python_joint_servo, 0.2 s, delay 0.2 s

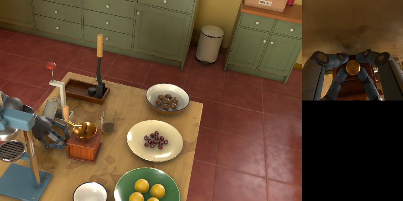R joints 59 -12 78 -27 -23 -50, 289 -213 33, 66 -29 -70, 75 30 59, 27, tips 0 -20 147, 20 0 147, -1 22 147, -21 0 147. Torso joints 677. Base. Camera 174 -1194 1079, 36 69 -63, 92 -37 11
arm.servo_j([1.028, -0.208, 1.356, -0.468, -0.407, -0.875])
arm.gripper.move(0.027)
arm.move_thumb(0.000, -0.020, 0.147)
arm.move_index(0.020, 0.000, 0.147)
arm.move_middle(-0.001, 0.022, 0.147)
arm.move_ring(-0.021, 0.000, 0.147)
torso.move(0.677)
base.move(0.000, 0.000, 0.000)

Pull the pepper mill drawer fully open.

arm.servo_j([1.040, -0.216, 1.362, -0.477, -0.407, -0.881])
arm.gripper.move(0.023)
arm.move_thumb(0.000, -0.020, 0.146)
arm.move_index(0.021, 0.000, 0.147)
arm.move_middle(0.001, 0.018, 0.145)
arm.move_ring(-0.019, 0.000, 0.146)
